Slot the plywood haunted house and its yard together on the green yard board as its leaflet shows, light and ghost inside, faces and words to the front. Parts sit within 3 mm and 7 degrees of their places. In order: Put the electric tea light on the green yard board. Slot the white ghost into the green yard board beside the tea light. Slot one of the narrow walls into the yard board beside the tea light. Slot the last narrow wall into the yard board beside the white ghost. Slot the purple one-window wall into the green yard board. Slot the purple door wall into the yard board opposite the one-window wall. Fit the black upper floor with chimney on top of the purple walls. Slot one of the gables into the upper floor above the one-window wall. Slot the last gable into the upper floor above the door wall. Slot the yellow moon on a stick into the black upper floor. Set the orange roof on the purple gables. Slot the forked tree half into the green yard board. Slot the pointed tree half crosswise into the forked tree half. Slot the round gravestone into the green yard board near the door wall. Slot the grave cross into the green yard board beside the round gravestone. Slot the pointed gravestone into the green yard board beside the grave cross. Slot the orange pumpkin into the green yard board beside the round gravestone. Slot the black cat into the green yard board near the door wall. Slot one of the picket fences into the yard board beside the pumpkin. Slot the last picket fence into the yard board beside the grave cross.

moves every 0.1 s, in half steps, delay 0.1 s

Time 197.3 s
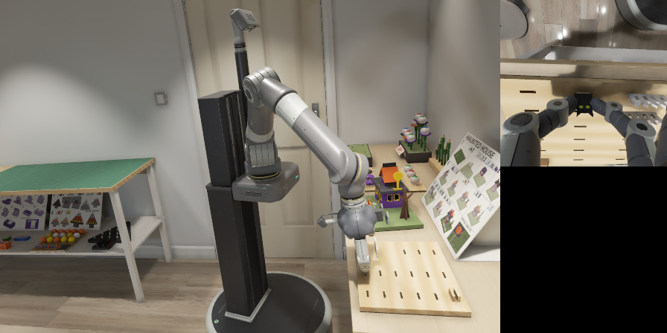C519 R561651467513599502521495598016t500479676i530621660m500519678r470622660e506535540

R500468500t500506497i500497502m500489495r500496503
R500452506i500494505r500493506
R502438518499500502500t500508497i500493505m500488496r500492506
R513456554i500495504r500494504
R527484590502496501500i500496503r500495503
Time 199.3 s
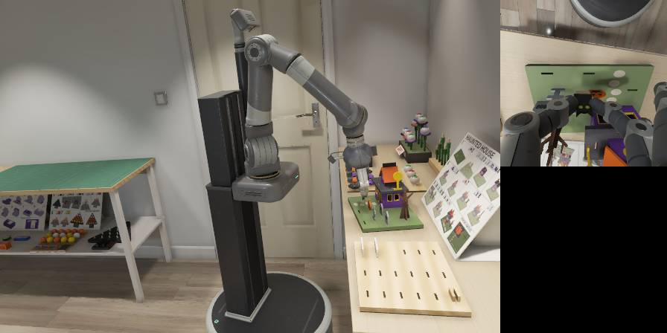C519 R589638563512599503510496599014t500480675i530604673m500518678r470595676e511509596

R530502604
R528512599503496499500i500498501
R523526584
R516544547i500496502
R509556514e534514436
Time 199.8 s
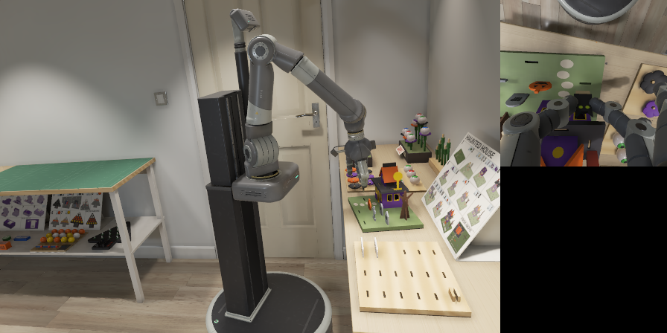C519 R596644586512599503507496600014t500480675i530603673m500518678r470595676e514510596

R504542500
R501518496i500497501
hold
R500502500i500497501
Ri500496502
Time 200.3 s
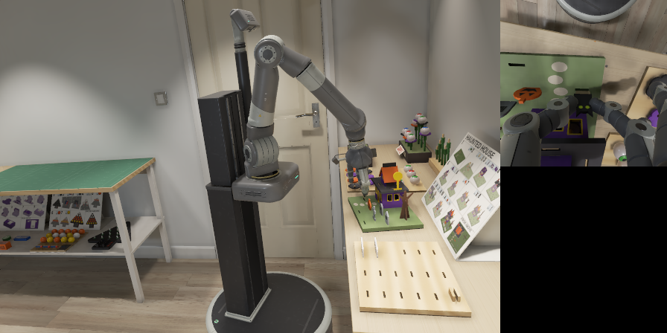C519 R596649586512599504507495600014t500480675i530598675m500518678r470595676e518511589

hold
hold
R499502497500498500500
R499504497501498498500
R501504498
R500504500
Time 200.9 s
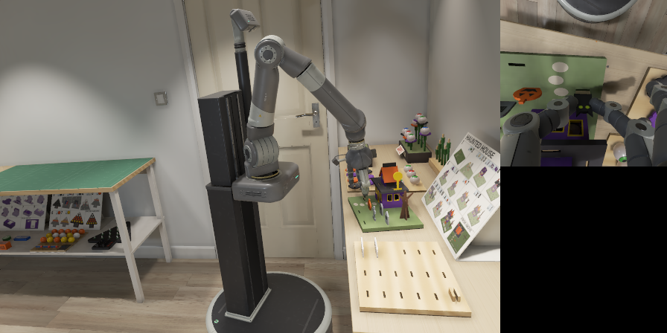C519 R596650585513599505506495600014t500480675i530595677m500518678r470595676e518512588

R500506500
R500508500
R500510500
R500512500
R500512500
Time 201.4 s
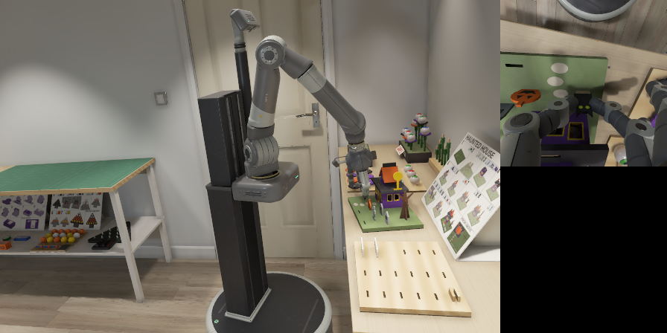C519 R596652585513599505506494600014t500480675i530595677m500518678r470595676e519512586

R500508500
hold
hold
Rt500505498m500492497
R500498500t500502499m500497499
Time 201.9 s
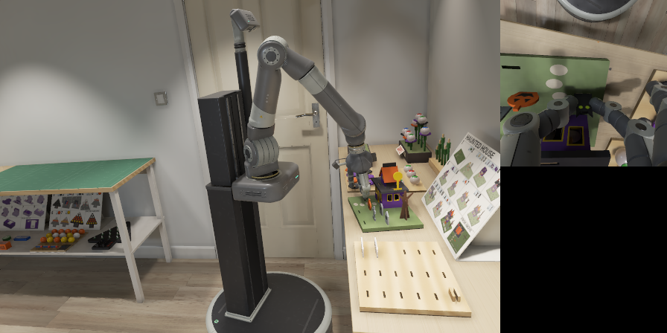C519 R596654585513599505506495600014t500480675i530595677m500518678r470595676e520513585

Rt500499500m500501500
Rt500498500m500502500
R498498499t500497500m500503500
R498494499t500496500m500504500
R497482501t500494500i500515492m500505500r500514493
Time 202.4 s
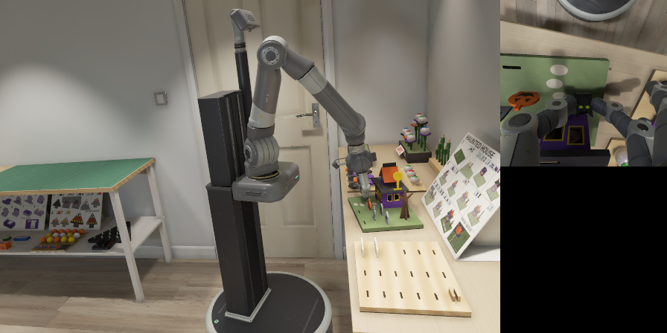C519 R596653585513599505506494600021t500477676i530595677m500521678r470595676e519512586

R497468501i500522487r500517491
R493458502i500522486m500503500r500517490
R494456500i500514490r500516489
R497472501i500510492r500514490
Rr500510492
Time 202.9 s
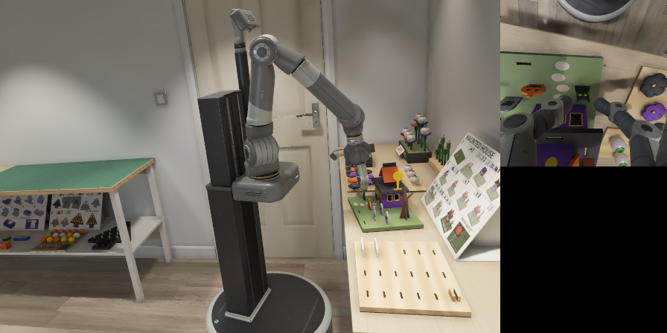C519 R595644586514599504506495600030t500472676i530619662m500525678r470617663e513510595

R501500498i500504496
Ri500502498r500502498
R494498500t500504500m500496500
R468488498500504500500t500508500m500493500
R442478490500510500500t500507498i500498502m500489497r500502498
